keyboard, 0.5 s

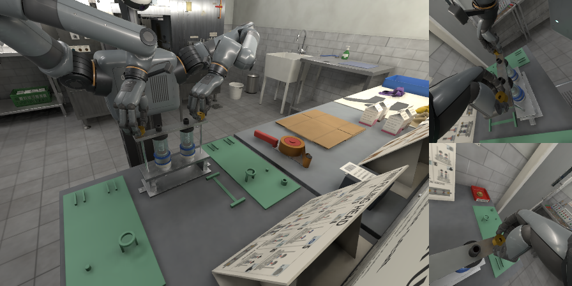R -212 283 506, 6 100 -4, -24 -3 -97, 24, tips 16 29 123, 26 69 124, 6 68 124, -13 40 64. L -38 284 623, 0 100 0, 66 0 75, 23, tips 17 -28 123, 25 -68 124, 6 -68 124, -13 -40 64. Base. Camera 527, 2 55 84, 100 -4 0

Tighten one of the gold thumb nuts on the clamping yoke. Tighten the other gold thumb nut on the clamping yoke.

R> a1 f1 e60 x16 thumb 0 2 0 index -1 -3 0 middle 0 -4 0 ring 0 0 -4 L> a1 s1 e60 x16 thumb 0 -1 0 index -1 3 -1 middle 0 3 -1 ring 0 0 -4
